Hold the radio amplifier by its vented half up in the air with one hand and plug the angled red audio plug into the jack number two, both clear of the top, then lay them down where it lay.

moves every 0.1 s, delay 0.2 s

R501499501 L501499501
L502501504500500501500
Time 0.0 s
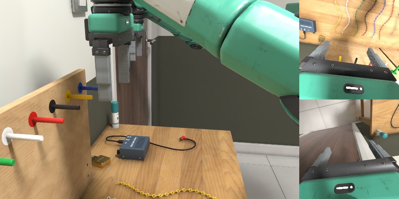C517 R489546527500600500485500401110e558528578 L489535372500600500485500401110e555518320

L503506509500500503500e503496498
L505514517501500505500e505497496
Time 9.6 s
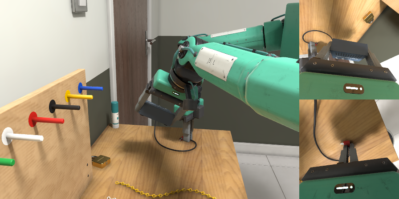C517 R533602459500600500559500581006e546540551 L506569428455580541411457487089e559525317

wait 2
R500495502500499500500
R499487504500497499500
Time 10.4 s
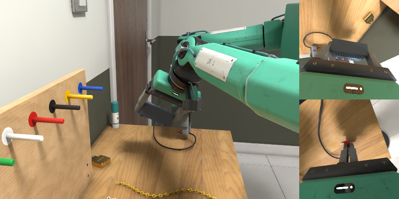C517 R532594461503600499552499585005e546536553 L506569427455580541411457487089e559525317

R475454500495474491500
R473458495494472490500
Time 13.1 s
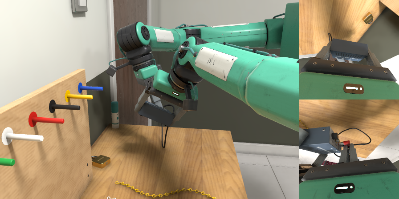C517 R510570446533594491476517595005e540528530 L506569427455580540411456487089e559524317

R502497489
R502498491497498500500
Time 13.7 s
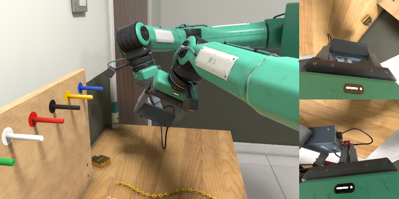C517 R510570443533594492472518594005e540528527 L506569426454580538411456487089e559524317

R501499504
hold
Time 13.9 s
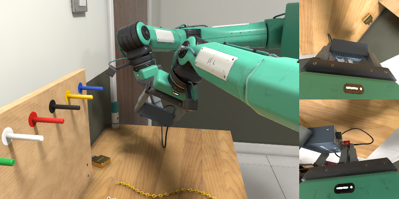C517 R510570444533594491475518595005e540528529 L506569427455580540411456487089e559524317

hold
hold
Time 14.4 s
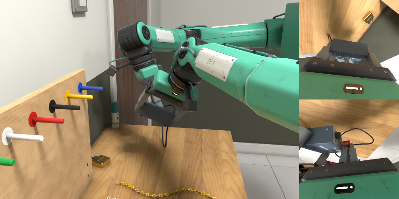C517 R510570445533594490477518596005e540529530 L506569428455579541411456487089e559525317

R500496501
R499493502500500501500
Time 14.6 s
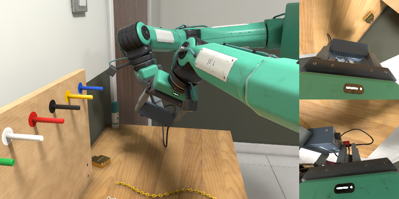C517 R510570445533594490477518596013e540529530 L506569428455579541411456488089e559525317

R498487506e499491501
R497482512500500500537e500488506
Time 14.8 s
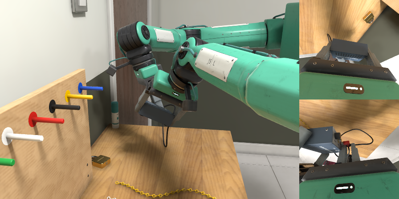C517 R510570445533594490477518596013e540529530 L506569428455579541411456487089e559525317

R500481526e502489519
R505482540e506486536 L501498501500499500500
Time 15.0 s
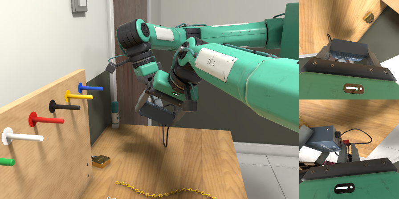C517 R509567446533594490477518596013e540527531 L506569427456579541411457488089e559525317

R509484551e510484547 L501500504502495498500
R511485553e512487546 L502502507504490496500
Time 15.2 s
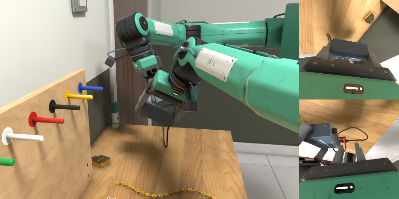C517 R509563450533594490477518596043e540524535 L506569427456579541411456488089e559525317

R510488545e511493536 L502505510507481492500
R507492532e509497525 L503508514511473488500
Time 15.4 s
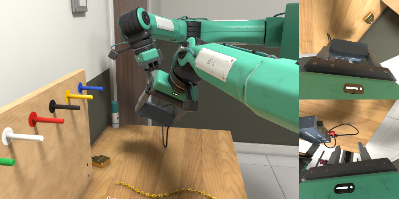C517 R510560461533594490477518596050e542521545 L506569428455580541411458484089e558525318

R504496517 L502510517513466486500
L502511519515463485500
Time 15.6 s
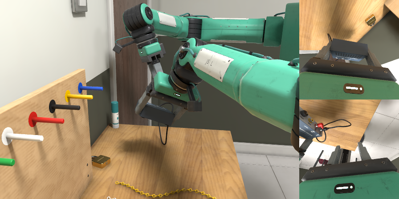C517 R512557471533594490477518596050e545519554 L507570430455580539411464471089e556526320

L502511521516461485500
L501512521515461486500
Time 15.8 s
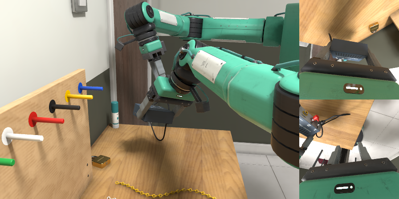C517 R513557475533594490477519596050e546518558 L507572432454581536416473453089e551529324

L499516518514464489500
L496523512511468492500e488521522
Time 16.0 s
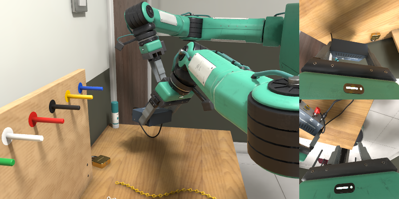C517 R513557475533594490477518596050e546518558 L507576437454583531436493424089e546533330

L490530503505476497500e493519516
L483534495499485502500e497518512
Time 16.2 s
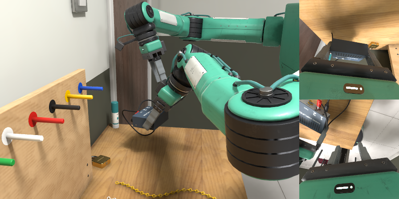C517 R513557475533594490477518596050e546518557 L506579442453584526459506409089e542538336

L481533491495493505500e499514508
L482527490493497506500
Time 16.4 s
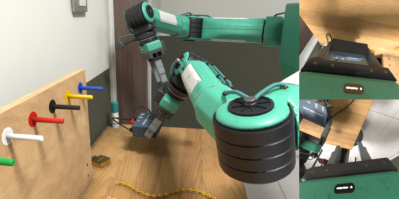C517 R513557475533594490477518596050e546518557 L504586442452585521478511403089e541542339

L487518493494499505500
L494511496496500503500
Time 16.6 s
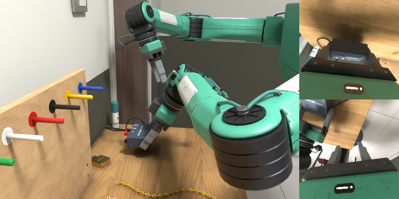C517 R513557475533594490477518596050e546518557 L500594440448584515483507402089e540546341

L499506499
L501503500
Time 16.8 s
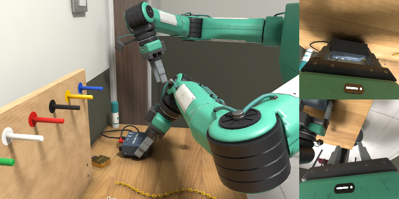C517 R513557475533594490477518596050e546518557 L496598439445583510484502401089e540547342

hold
hold
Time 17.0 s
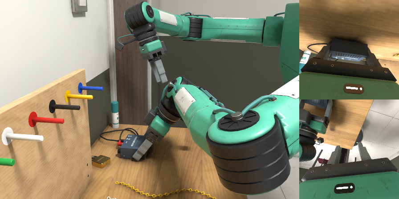C517 R513557475533594490477518596050e546518557 L496600438444582509484500401089e540548342

L501501500500500500520
hold
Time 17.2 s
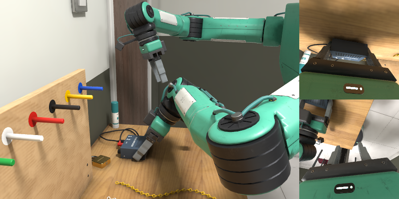C517 R513557475533594490477518596050e546518557 L496600438444582509484500401089e540548342

hold
hold
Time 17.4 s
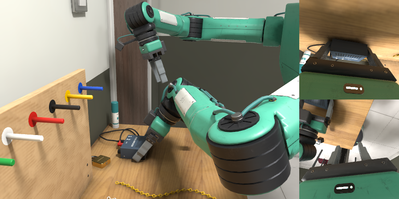C517 R513557475533594490477518596050e546518557 L496600438444582509484500401107e540548342

L502496500
L504491500
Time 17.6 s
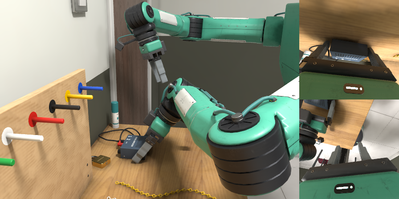C517 R513557475533594490477518596050e546518557 L496600438444582509484500401109e540548342

L508482499
L512473498
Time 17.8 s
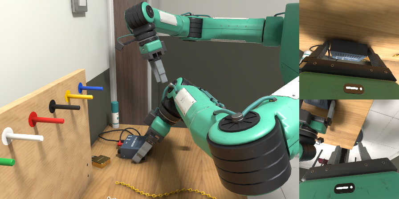C517 R513557475533594490477518596050e546518557 L496600438444582509484500401109e541548342

L515465498
L517461498e497483497
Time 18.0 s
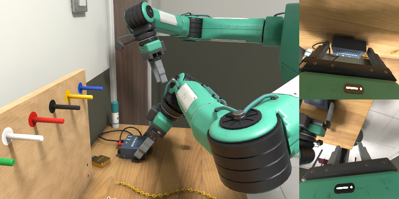C517 R513557475533594490477518596050e546518557 L497597438444582509484500401109e540547342

L516464499e496482498
L513472499e497486499
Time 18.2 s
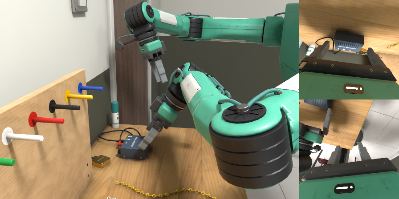C517 R513557475533594490477518596050e546518557 L501588437444582509484500401109e540544341

L508483499
L503492500
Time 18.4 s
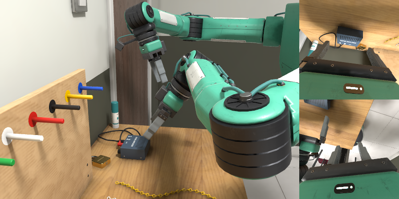C517 R513557475533594490477518596050e546518557 L504580437444582509484500401109e540540340

hold
hold
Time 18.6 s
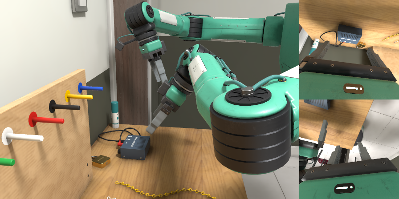C517 R513557475533594490477518596050e546518557 L505578437444582509484500401109e539538340

hold
hold
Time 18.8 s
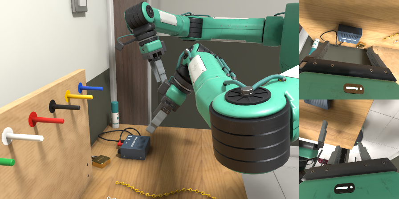C517 R513557475533594490477518596050e546518557 L505577437444582509484500401109e539538340

hold
hold
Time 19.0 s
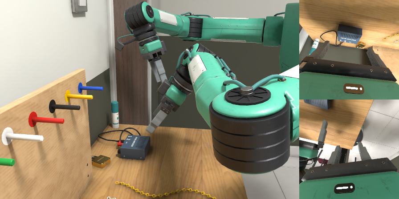C517 R513557475533594490477518596050e546518557 L505577437444582509484500401109e539538340

hold
hold
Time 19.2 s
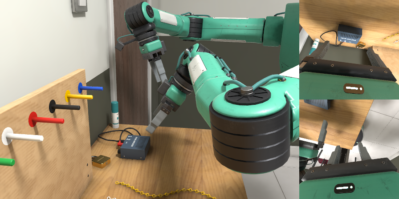C517 R513557475533594490477518596050e546518557 L505577437444582509484500401109e539538340

hold
hold
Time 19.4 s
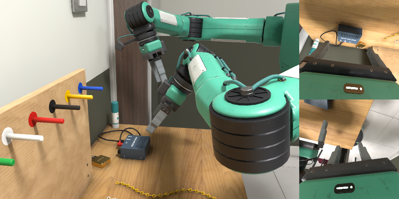C517 R513557475533594490477518596050e546518557 L505577437444582509484500401109e539538340

done
